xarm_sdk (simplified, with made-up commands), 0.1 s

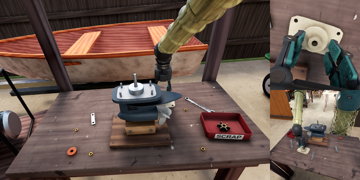R 910 -310 77, 0 0 -100, 10 -100 0, 50. Base. Camera 236 -330 553, 80 20 -56, 20 -98 -7
arm.set_servo_cartesian([909.9, -309.6, 76.8, -179.8, -0.3, 5.6])
arm.set_gripper_position(383)
base.move(0.0, 0.0, 0.0)

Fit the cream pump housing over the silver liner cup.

arm.set_servo_cartesian([911.0, -309.1, 70.2, -180.2, -0.1, 5.7])
arm.set_gripper_position(323)
